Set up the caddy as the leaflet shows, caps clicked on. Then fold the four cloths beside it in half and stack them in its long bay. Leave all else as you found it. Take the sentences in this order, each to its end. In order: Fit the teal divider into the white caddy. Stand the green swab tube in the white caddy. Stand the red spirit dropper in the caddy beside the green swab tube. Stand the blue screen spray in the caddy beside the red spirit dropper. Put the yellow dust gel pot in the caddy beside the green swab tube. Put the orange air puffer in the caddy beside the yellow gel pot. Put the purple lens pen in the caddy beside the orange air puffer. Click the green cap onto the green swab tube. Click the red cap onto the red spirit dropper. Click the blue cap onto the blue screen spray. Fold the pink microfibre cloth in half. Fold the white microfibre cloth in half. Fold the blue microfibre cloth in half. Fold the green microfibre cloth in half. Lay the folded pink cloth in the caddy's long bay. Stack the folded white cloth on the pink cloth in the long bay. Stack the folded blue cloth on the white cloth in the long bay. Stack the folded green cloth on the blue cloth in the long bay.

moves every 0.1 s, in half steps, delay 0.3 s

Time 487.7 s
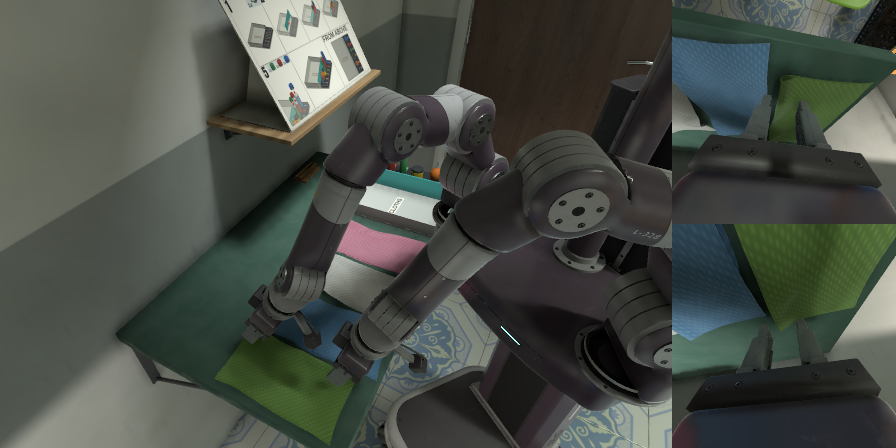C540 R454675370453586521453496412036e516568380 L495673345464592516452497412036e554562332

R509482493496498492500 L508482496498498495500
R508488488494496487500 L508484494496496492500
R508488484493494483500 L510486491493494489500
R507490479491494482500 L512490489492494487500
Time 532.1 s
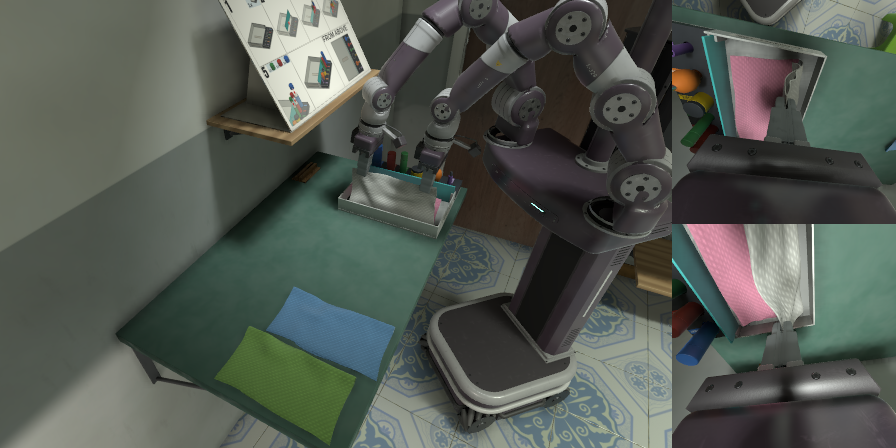C540 R515657485487599507452500412002e572551491 L554656462492600504453500412002e602549435

hold
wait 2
R502500501 L504498501
R503500503 L505498504
R504502506 L508496507
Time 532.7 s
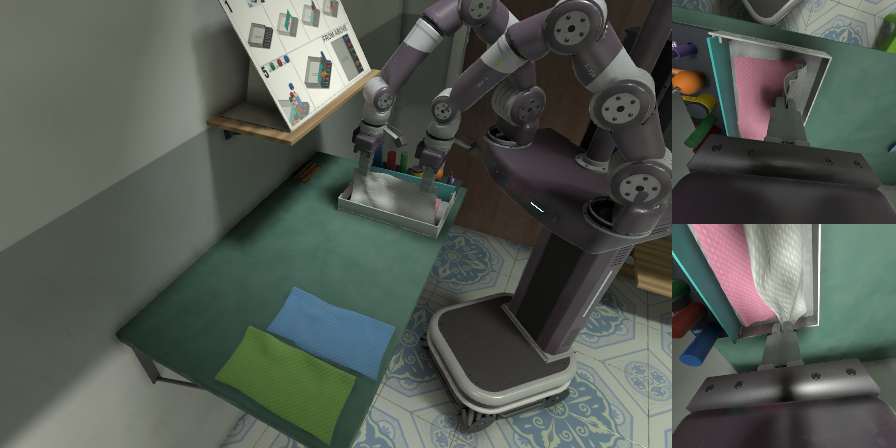C540 R516657486488599507452500412002e572551491 L555656463492600504453500412002e602550436

R506504506501498498500 L509496511
R508504507 L510496514
R508504507 L509496511
R506502506 L507496509
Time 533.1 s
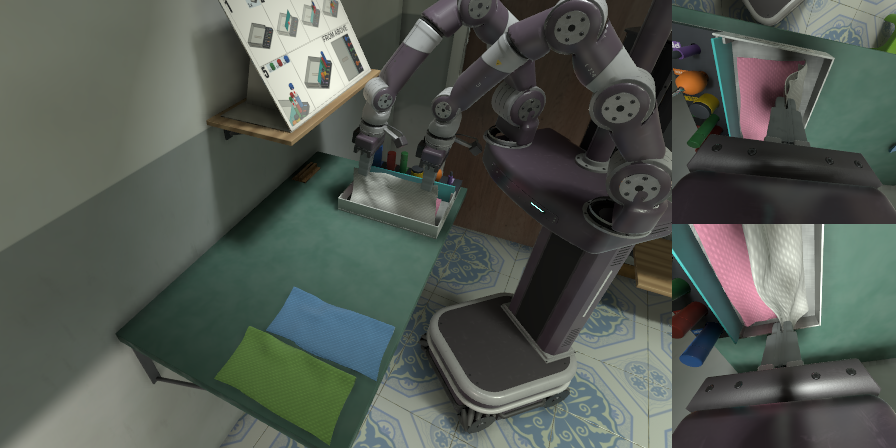C540 R516658487488599507452500412002e572551492 L555655464492600504453500412002e602550436

R505500504 L506496506
L506498502
hold
hold
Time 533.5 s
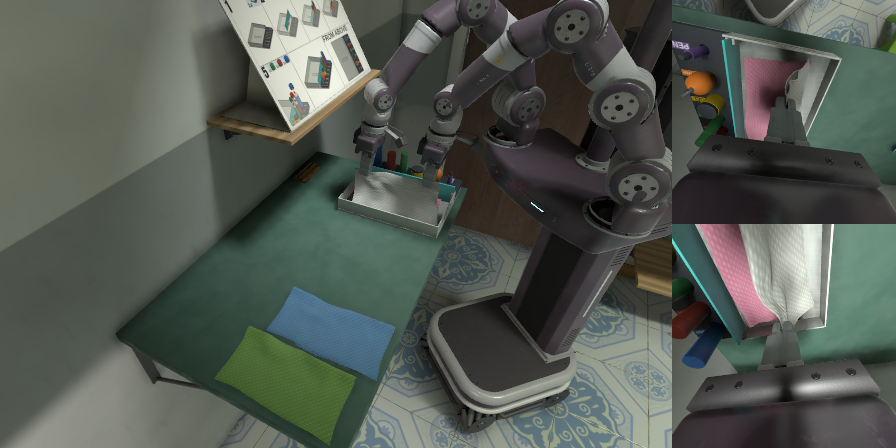C540 R517659489488599507453500412002e571551492 L557655467492600504453500412002e603549437

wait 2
R504502501 L504502501
R505508504 L505508504
R506512508 L507512509498500499500
R507514509 L507514509
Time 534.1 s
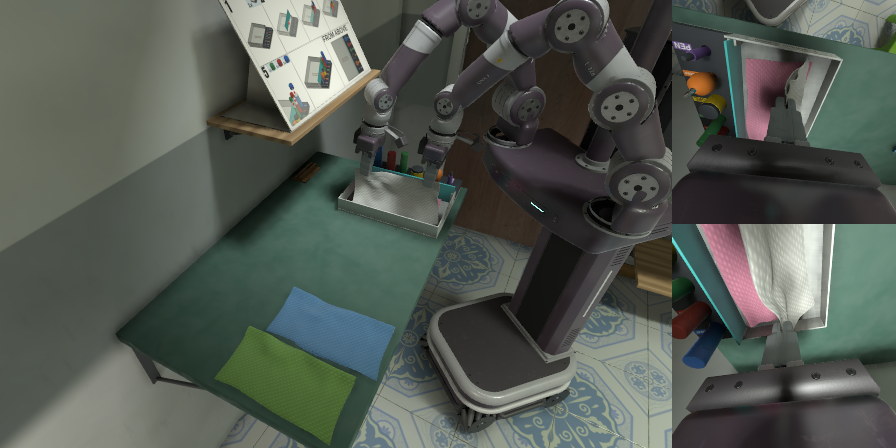C540 R517659489488599507453501412002e571551492 L557655467492600504453500412002e603549438

R509516511499502502500 L509518511
R509516511 L509520511
R509516511 L511522512499500502500
R511518512 L511522512
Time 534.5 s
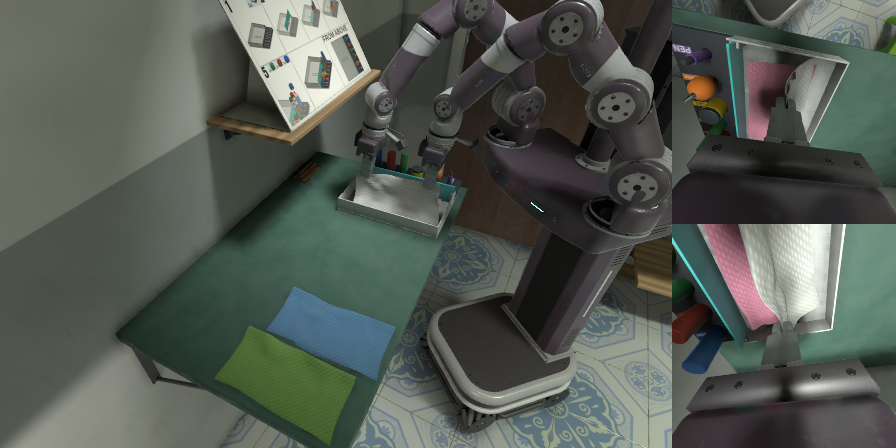C540 R518662491488599507453500412002e570552493 L558658469493600503453499412002e602551440

R511520517499500502500 L510524514499500502500
R511522517 L510524514
R511520517 L510526514
R512520515 L510524514499500502500
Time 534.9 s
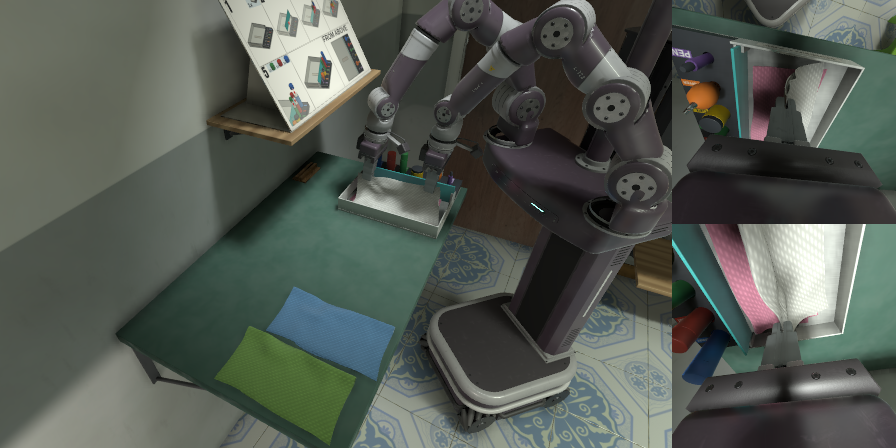C540 R520666493488599506452500412002e569553494 L560663472492600503453498412002e601554443

R510518514499500502500 L511524512
R510516514 L511520512
R509514511 L509518510500500500500
R509512510 L507516509
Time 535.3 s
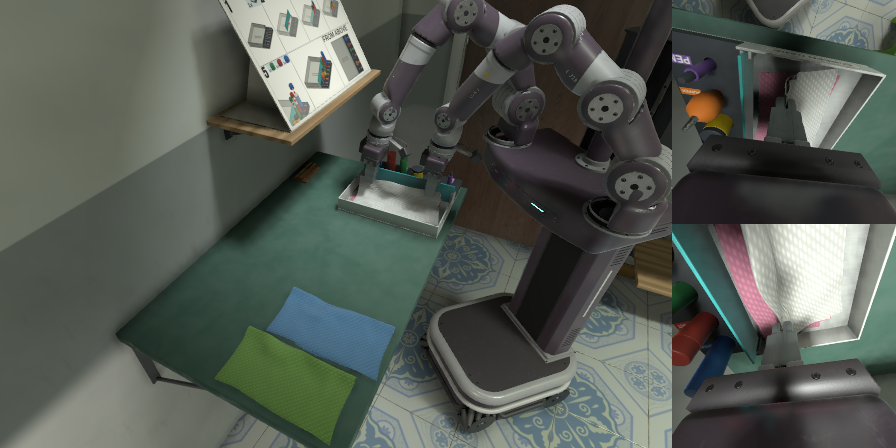C540 R522671497487599506452499412002e568555496 L561669476491600502453497412002e600557447

R507508509 L506512508
R506506506 L506510506
R503502503
hold
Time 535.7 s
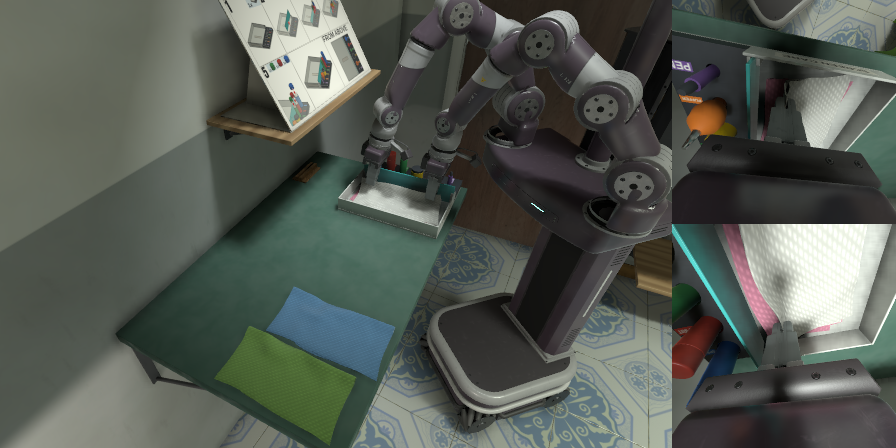C540 R523675500486599505452498412002e566557498 L563673478491600502453497412002e599560450

R503498499
hold
hold
hold
R502498501500500500518 L503498499500500500518
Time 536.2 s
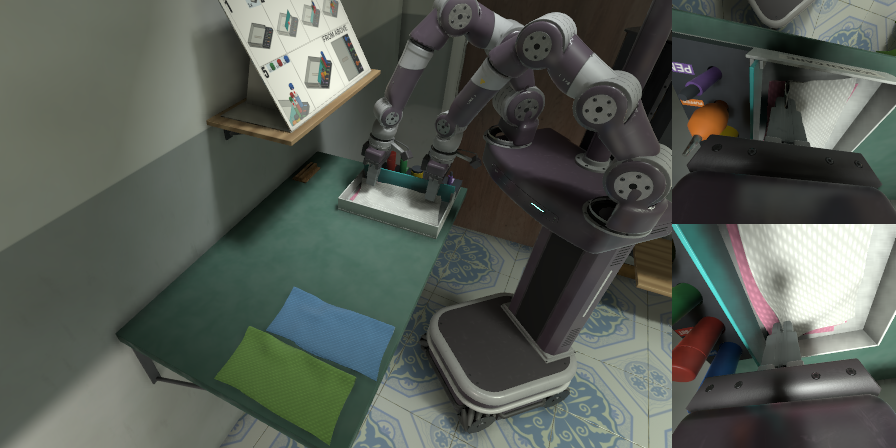C540 R524675501486599505452498412002e566557498 L563674479491600502453497412002e599561451

hold
hold
hold
R503496499
R503492499 L503494499
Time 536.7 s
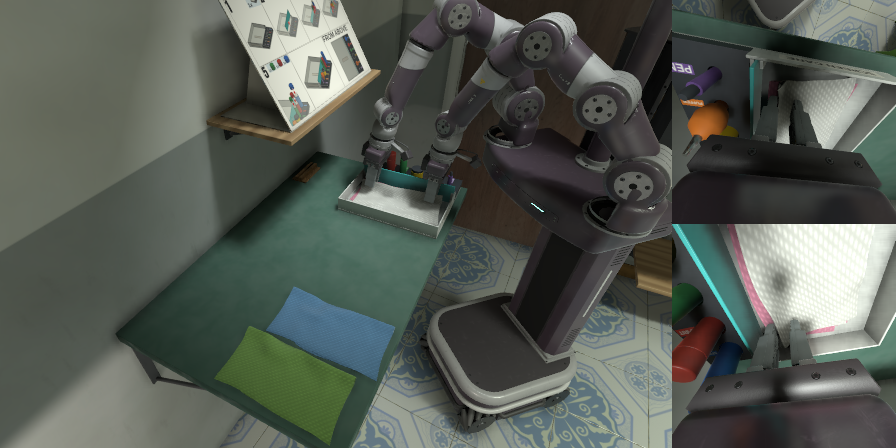C540 R524675501486599505452498412020e566557499 L563674479491600502453497412020e599561451

R503488499 L502488501
R503484499 L502484501
R503482499 L503482499
R503478499 L503478499
R501474496 L501474496
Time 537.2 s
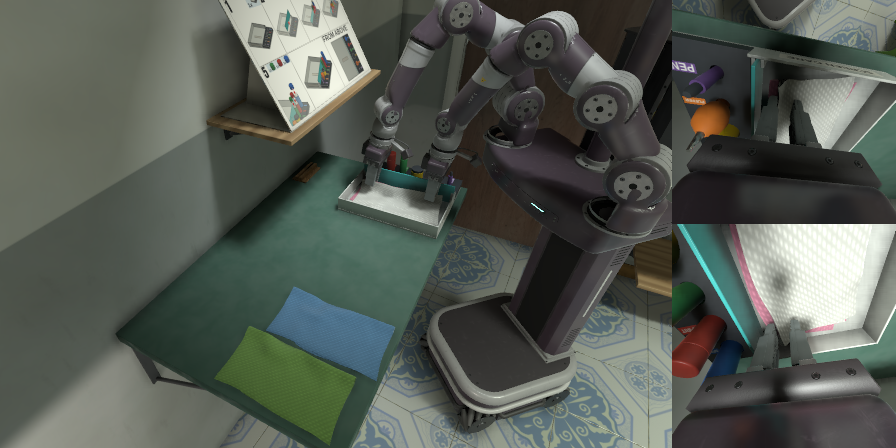C540 R524674501486599505452498412020e567556499 L563673479491600502453497412020e600560450

R500472494 L500472494
R497472490 L497474490
R493472485 L494474485
R490476480 L492478480
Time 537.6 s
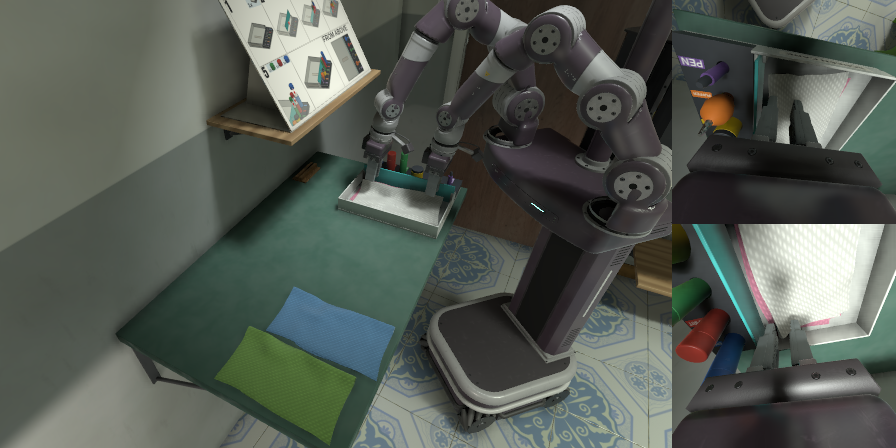C540 R523669500486599505452498412020e570553498 L563668479491600502453497412020e602557448

R491482478 L490482480
R495488483 L493488483
R499494491
hold
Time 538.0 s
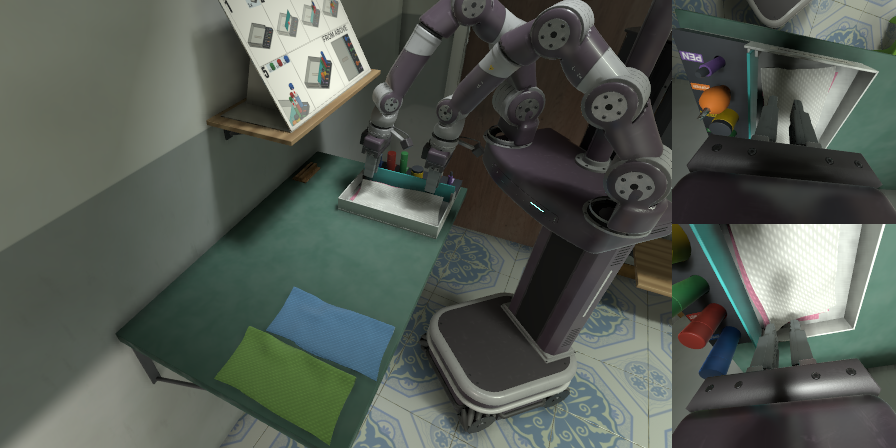C540 R522664497486599505453498412020e571552497 L561664476491600502453498412020e602555446

hold
hold
R499498489500500500510 L498498489500500500510
R495500477 L494500475
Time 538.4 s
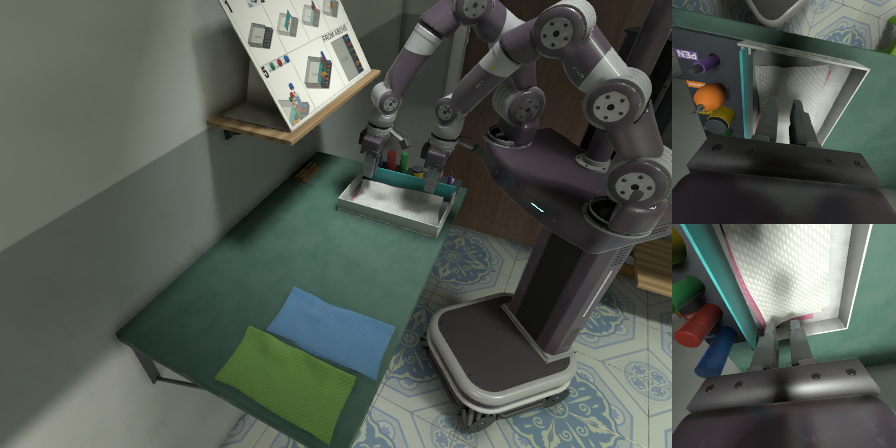C540 R521664496486599505452498412020e572551496 L561663474491600502453497412020e602554444

R491500465 L490500463
R488500456 L488500456
R485500450498500499500 L486500449499500502500
R485500446 L485500444
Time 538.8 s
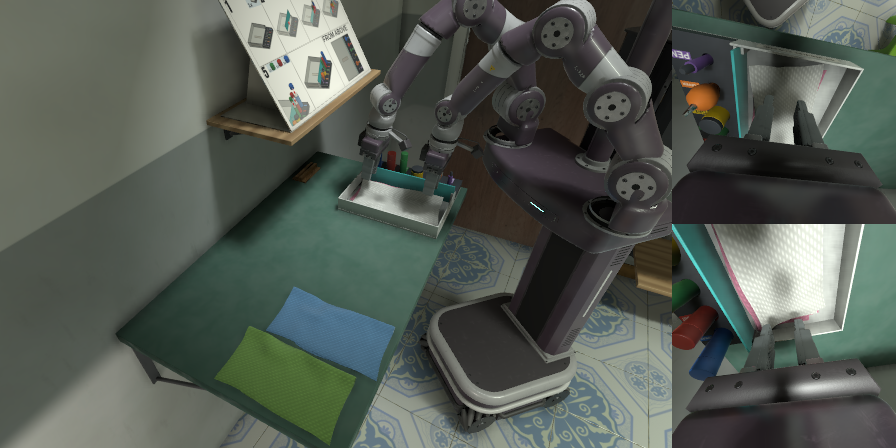C540 R520664493486599505452498412030e571552495 L559663471492600502453497412030e602554443

R485500444 L484500442
R484500444 L484500442497500501500
R484500444497500501500 L484500442
R484500444 L484500442
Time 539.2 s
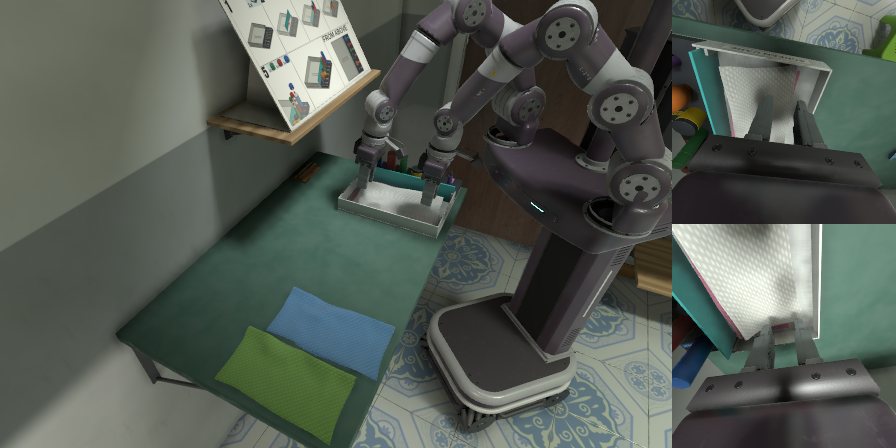C540 R516664481487599505452498412030e568555488 L556663458491600502453497412030e599552436

R485500444 L484500442
R485500444497498501500 L485500444
R484500448 L486500449
R486500455 L487500453
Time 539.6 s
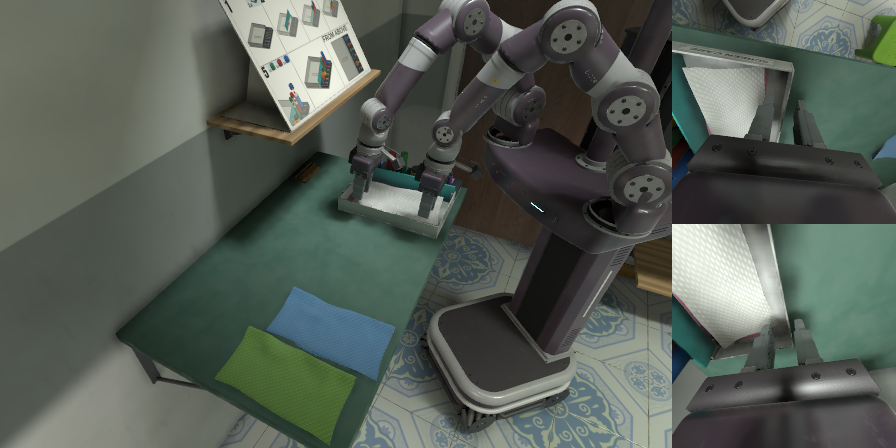C540 R512665470487599504452497412030e567557484 L552664447491600501453496412030e597552431

R492500463 L490500463
R495500473 L493500472497500501500
R496498486 L497500484
R499498496 L502498494
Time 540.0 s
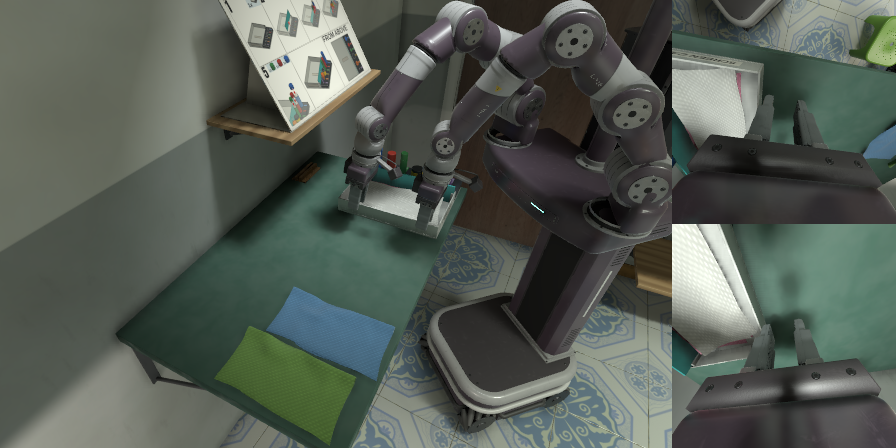C540 R509665460486599503453497412030e565560478 L549664436491600501453496412030e595551425

hold
L502498501
hold
B504505500
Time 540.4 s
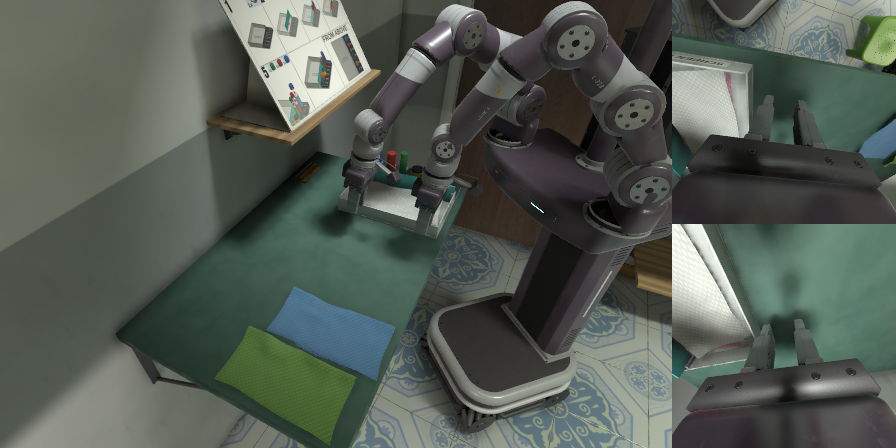C540 R508665457486599503453496412030e564562476 L548664433490600500453495412030e595552423

B512513500
B521522500
B528530500
B534537500
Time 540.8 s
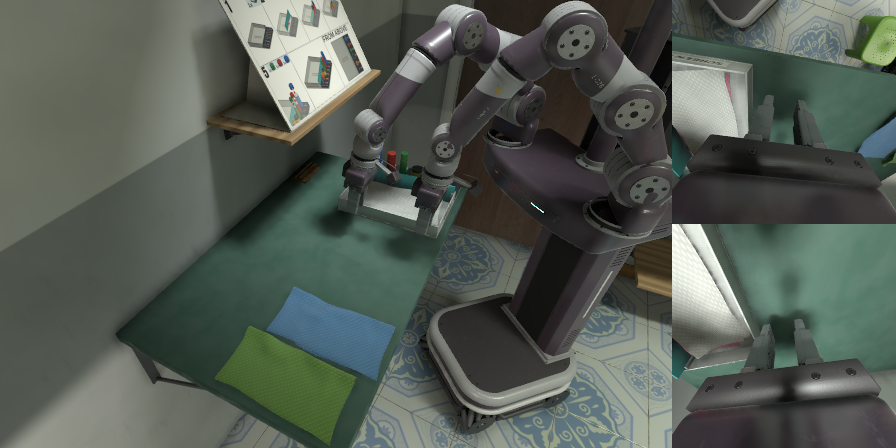C540 R508665456486599503453496412030e564562475 L548664433490600499453495412030e594552423

B539542500
B543546500
B545547500
B545547501
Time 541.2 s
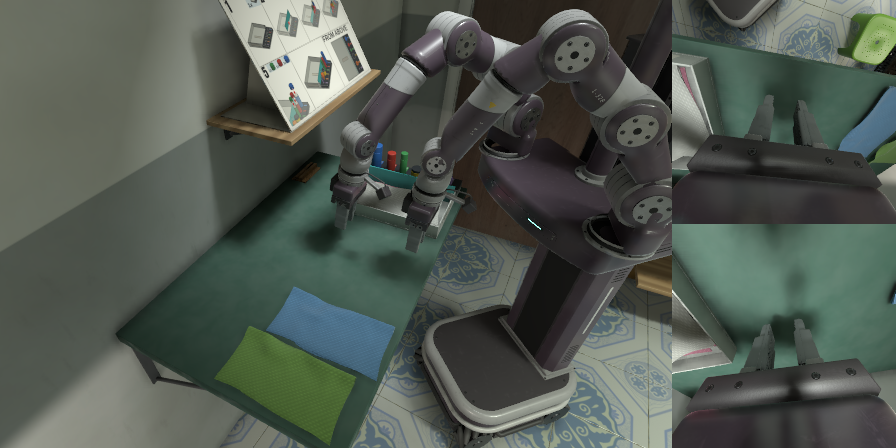C540 R498665436486599503453496412030e553562455 L538664412490600500453495412030e584552402

B542545501
B539542500
B533536500
B527529500
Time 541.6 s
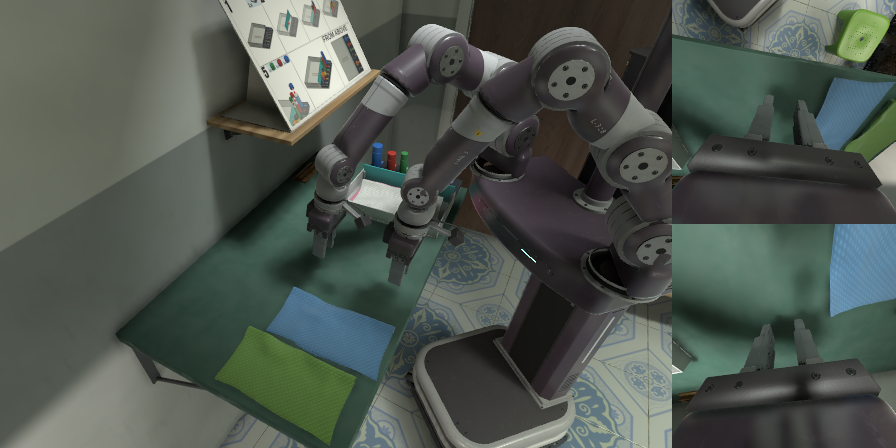C540 R485666411486599503453496412030e541562430 L525664388491600500453495412030e571552378

B519520500
B511511500
hold
hold
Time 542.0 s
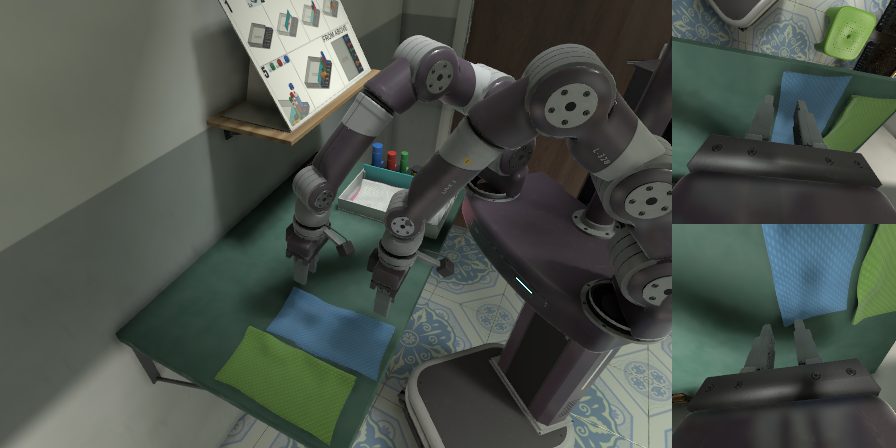C540 R477666395486599504453497412030e533562415 L517664371490600500453496412030e564551362

hold
hold
hold
hold
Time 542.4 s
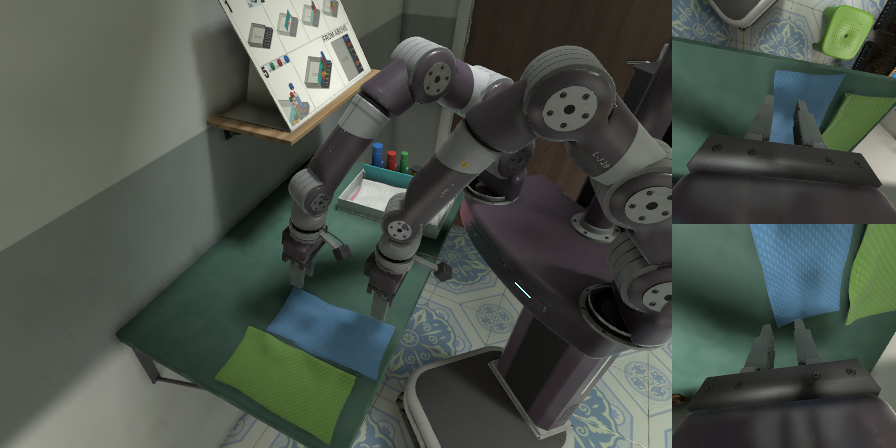C540 R477665395486599503453496412030e532562414 L517664371490600500453495412030e563551361

hold
hold
R502504501500500500504 L502504501500500500504
R502510501 L502510501
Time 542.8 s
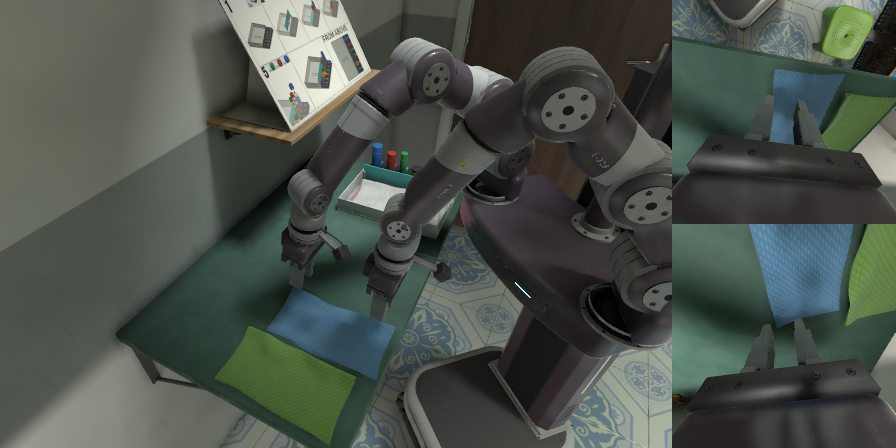C540 R476666394486599503453496412030e532562414 L516664371490600500453495412030e563552361

R500518500 L500518500
R502524501 L502524501
R502526501 L502528501
R501526503 L501528503
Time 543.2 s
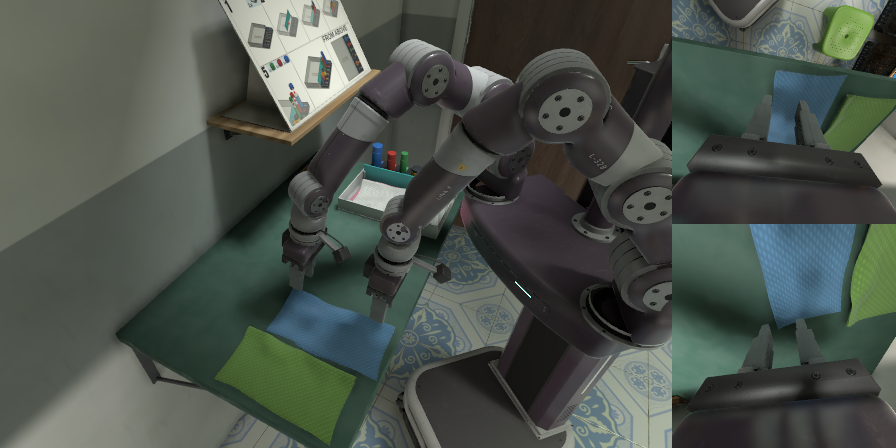C540 R476668395486599503453496412034e531563413 L516666371491600500453495412034e561553361

R501528503 L501528503
R502526501 L501526503
R502520501 L502520501
R502512501501502503500 L502514501499500502500
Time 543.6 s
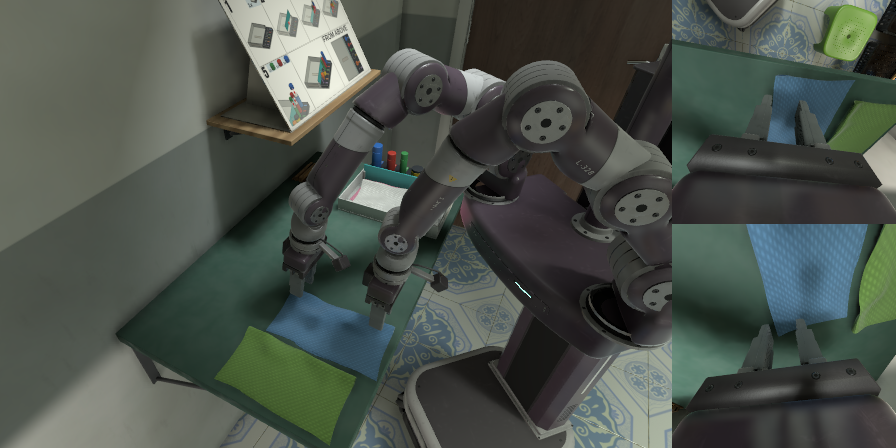C540 R476673395486599503453496412034e529566413 L516672372491600500453495412034e559556362

R502504501 L502506501
R503500499500500500500
hold
hold
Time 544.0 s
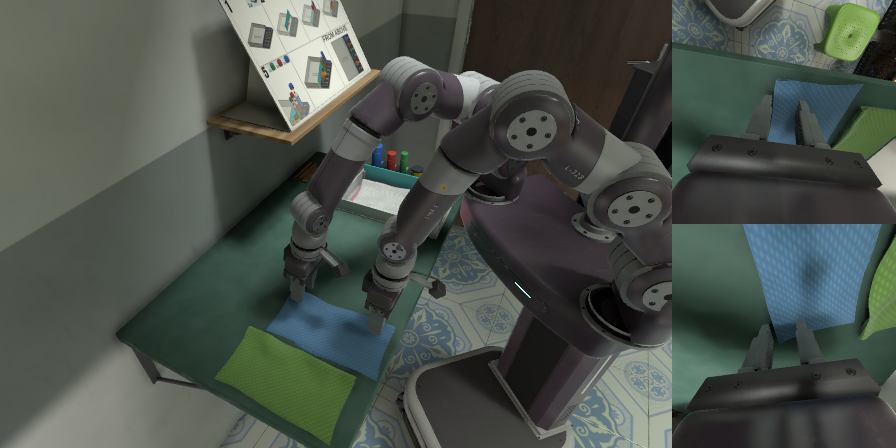C540 R476678395486599504452496412034e528569412 L516676372490599499453495412034e556559364

R502500501
R502504501 L502504501
R502512501 L504512501
R502516501 L504516501
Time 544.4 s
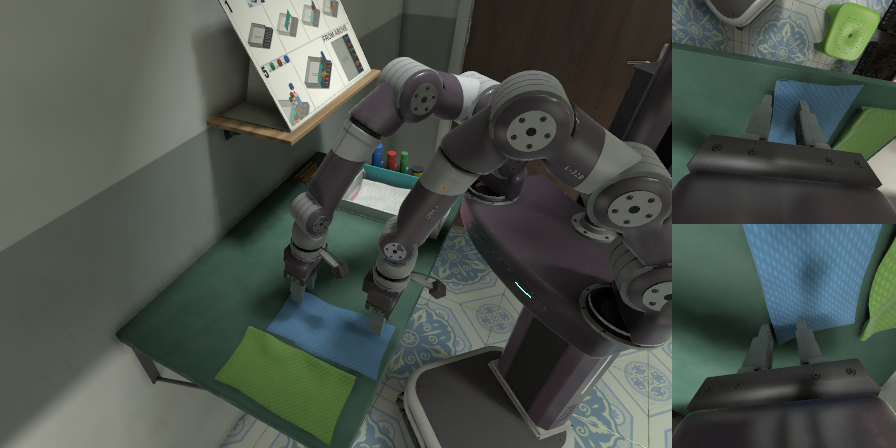C540 R476678395486599503453496412034e528569412 L516676372490599499453495412034e556559364

R502516501 L502516501
R502512501 L502512501
R503508499 L502508501
R503504499 L503504499
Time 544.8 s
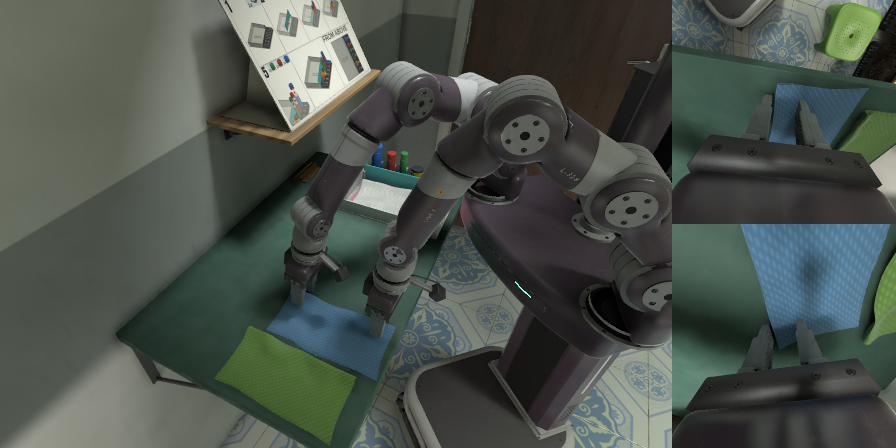C540 R476681395486599503453496412034e527571412 L516679372490599499453495412034e555561364

R503502499 L503502499
R502502501 L503502499
L500502500
L500504500
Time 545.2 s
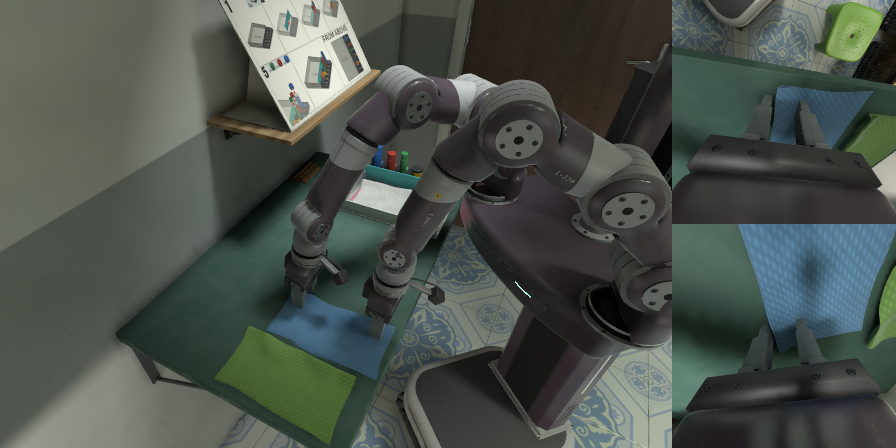C540 R476682395486599503453496412034e526572411 L517681372490599499453495412034e554562364

hold
hold
R503504499500500500492 L503502499502500501492
hold
R502502501500500500492 L502502501500500500492
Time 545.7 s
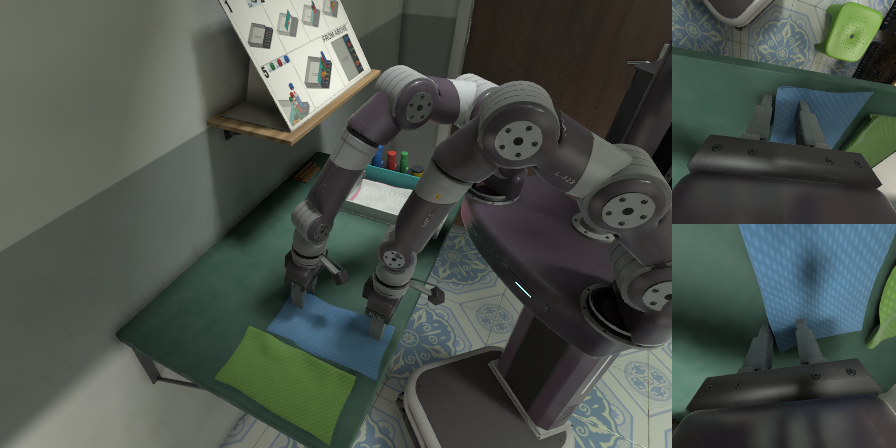C540 R476682395486599503453496412034e526572411 L516681372490599499453495412034e553563364

hold
R503502503503500499492 L504502501500500500492
hold
R504502501500500500495 L502502501500500500495
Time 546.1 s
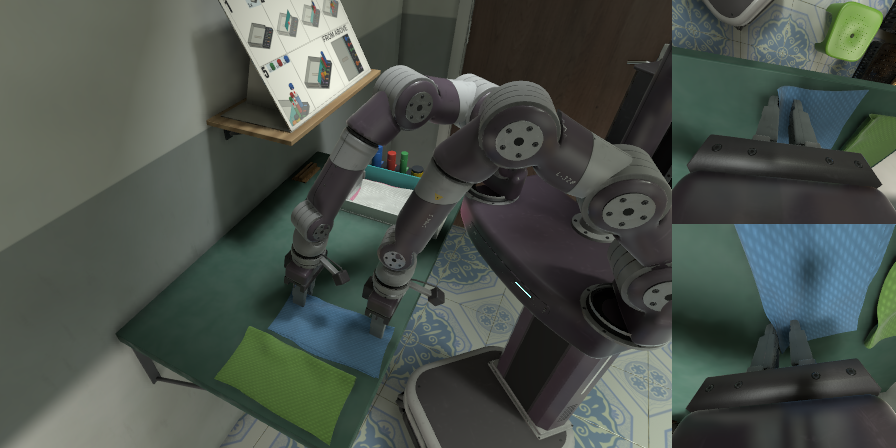C540 R476682395486599503453496412020e526572411 L516681372490599499453495412019e554563364

hold
R502504501500500500497 L503504499500500500497
hold
R502502501502500501497 L503502499503500499497
